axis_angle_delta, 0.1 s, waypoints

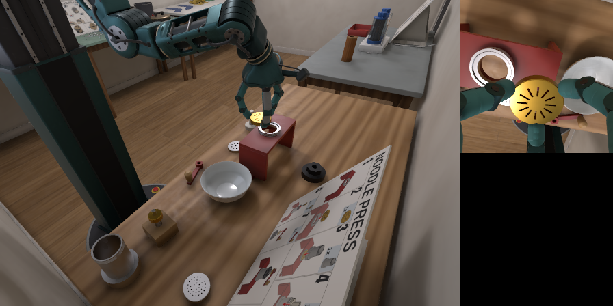R 570 109 198, 0 0 -100, -43 -90 0, 50, tips 0 -33 152, 29 17 152, -29 17 152. Base. Camera 766 -405 526, -38 67 -64, 88 46 -5

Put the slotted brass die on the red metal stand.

position: 0.4 5.4 -0.8; rotation: 0.01 -0.02 1.00 2.3; gripper: 3.6; thumb: 0.0 1.2 -0.4; index: -1.4 -0.9 -0.6; middle: 1.6 -0.9 -0.6
